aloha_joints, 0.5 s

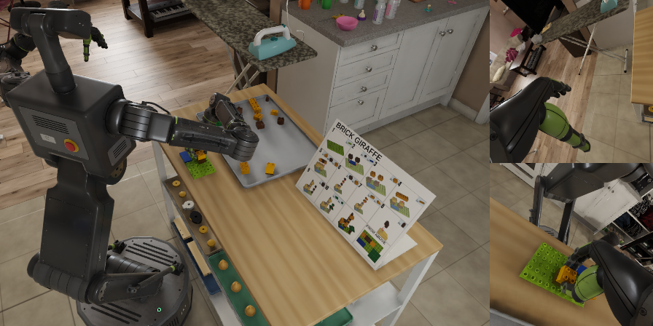R joints 49 57 -64 103 103 -90 -97, 328 -237 50, -2 -2 -100, -74 68 0, 26, tips 16 25 124, 25 65 125, 7 66 125, -10 43 56, -22 41 51. L joints 74 59 -42 122 69 -102 50, 445 259 335, 0 0 -100, -100 0 0, 96, tips 15 12 123, 21 -106 124, 4 -106 125, -13 -107 122, -28 -104 102. Torso joints 442. Base. Camera -666 -820 1070, 68 27 -69, 36 -93 0
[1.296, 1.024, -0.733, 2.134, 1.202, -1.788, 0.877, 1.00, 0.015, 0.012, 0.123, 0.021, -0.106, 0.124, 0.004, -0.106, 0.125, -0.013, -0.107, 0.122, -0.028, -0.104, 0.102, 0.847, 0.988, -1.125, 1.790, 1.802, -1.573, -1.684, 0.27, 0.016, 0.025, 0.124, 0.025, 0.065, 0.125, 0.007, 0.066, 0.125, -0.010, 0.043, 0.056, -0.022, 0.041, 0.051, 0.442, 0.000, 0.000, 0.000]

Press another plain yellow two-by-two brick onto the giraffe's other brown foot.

[1.296, 1.024, -0.734, 2.132, 1.202, -1.788, 0.876, 1.00, 0.015, 0.012, 0.123, 0.021, -0.106, 0.124, 0.004, -0.106, 0.125, -0.013, -0.107, 0.122, -0.028, -0.104, 0.102, 0.824, 1.002, -1.107, 1.757, 1.844, -1.562, -1.756, 0.11, 0.020, 0.056, 0.113, 0.022, 0.049, 0.120, 0.005, 0.053, 0.119, -0.010, 0.043, 0.056, -0.022, 0.041, 0.051, 0.442, 0.000, 0.000, 0.000]
